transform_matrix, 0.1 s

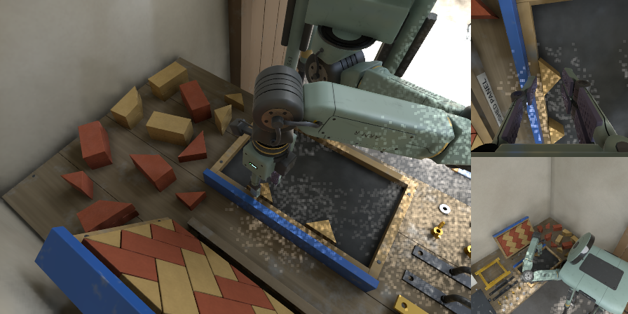R 586 -47 923, 0 -1 -100, -95 30 0, 39. Base. Camera 860 20 1454, -48 -23 -84, -42 91 -1
matrix: -0.303 -0.953 0.000 0.586 -0.953 0.303 -0.006 -0.047 0.006 -0.001 -1.000 0.923; gripper: 0.039
base: 0.000 0.000 0.000

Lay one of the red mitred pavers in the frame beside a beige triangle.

matrix: -0.369 -0.929 -0.001 0.591 -0.929 0.369 -0.006 -0.060 0.006 -0.001 -1.000 0.944
